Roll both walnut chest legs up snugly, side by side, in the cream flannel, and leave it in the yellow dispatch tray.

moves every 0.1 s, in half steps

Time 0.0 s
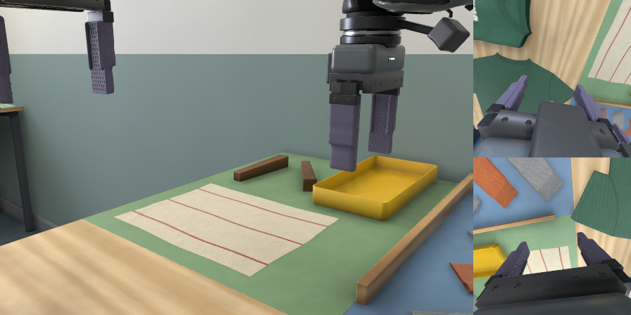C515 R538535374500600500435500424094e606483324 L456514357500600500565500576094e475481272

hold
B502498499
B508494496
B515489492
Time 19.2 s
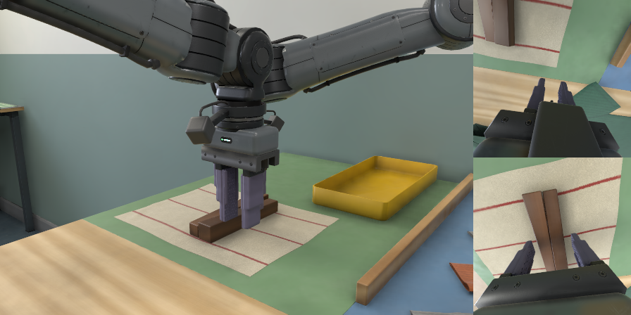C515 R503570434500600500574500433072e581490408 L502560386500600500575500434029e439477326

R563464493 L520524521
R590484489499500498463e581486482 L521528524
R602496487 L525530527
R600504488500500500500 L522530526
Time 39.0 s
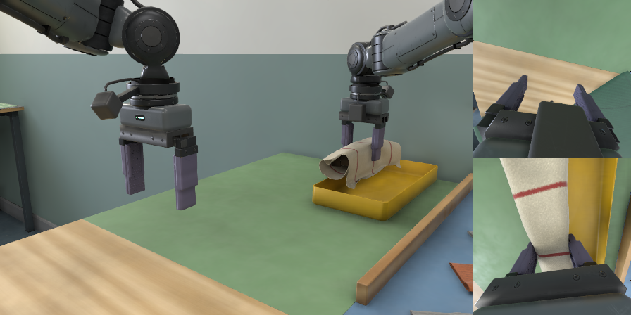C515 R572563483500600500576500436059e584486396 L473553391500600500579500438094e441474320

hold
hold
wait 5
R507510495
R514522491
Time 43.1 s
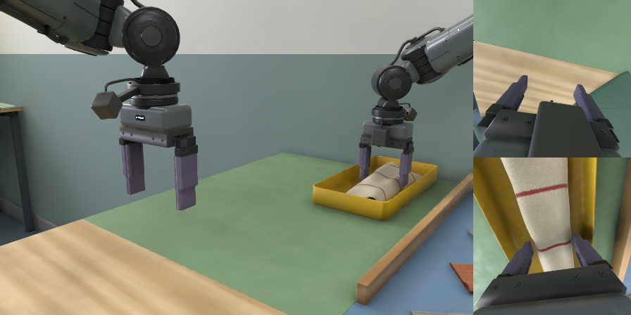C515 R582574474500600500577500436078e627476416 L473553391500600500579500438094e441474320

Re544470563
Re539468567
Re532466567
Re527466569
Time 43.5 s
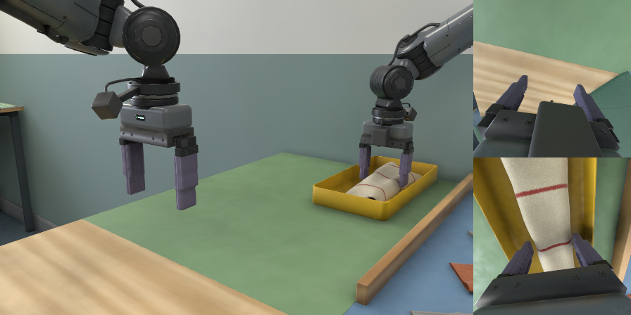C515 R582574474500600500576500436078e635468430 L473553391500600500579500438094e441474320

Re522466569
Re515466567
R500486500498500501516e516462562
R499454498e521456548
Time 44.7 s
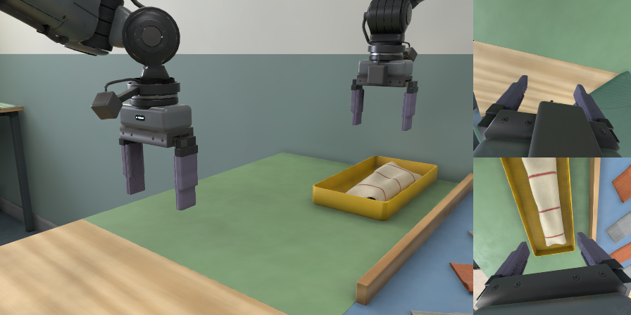C515 R575541464500600500576500436094e645449453 L473553391500600500579500438094e441474320

hold
hold
R501500502
hold
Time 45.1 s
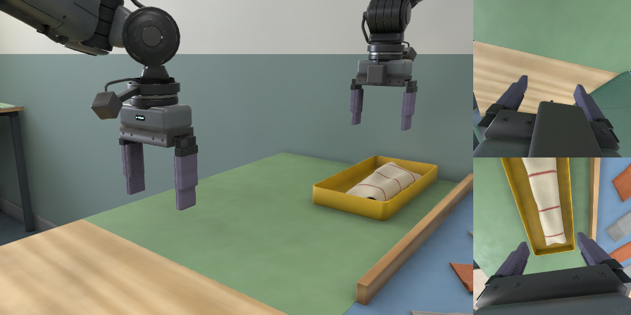C515 R575541464500600500576500436094e645449453 L473553391500600500579500438094e441474320

hold
hold
hold
hold
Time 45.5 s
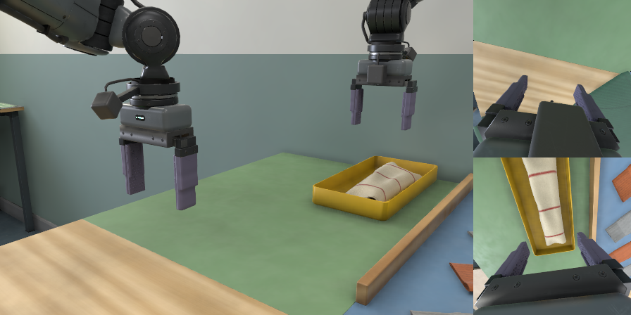C515 R575541464500600500576500436094e645449453 L473553391500600500579500438094e441474320

done
